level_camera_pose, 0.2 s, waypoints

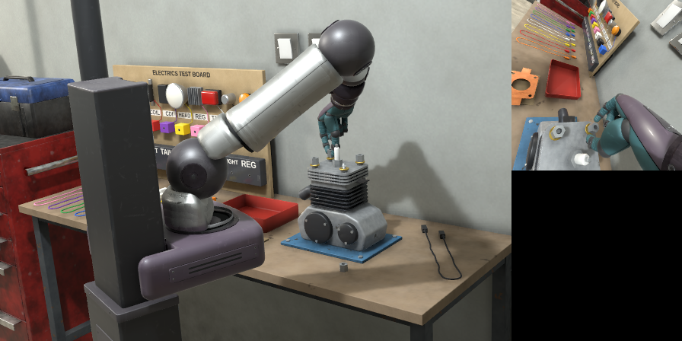R 154 429 1726, 1 100 -2, -29 2 96, 15, tips 16 26 124, 15 68 125, 6 43 73, -10 41 63, -22 40 57. Base. Camera 1451, -2 26 97, 100 7 0
R538607682501600498471502596015t500500500i500500500m500500500r500500500l500500500 B500500500

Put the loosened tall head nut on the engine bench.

R538608681500600499525501597015m499501500r500500502l501500501
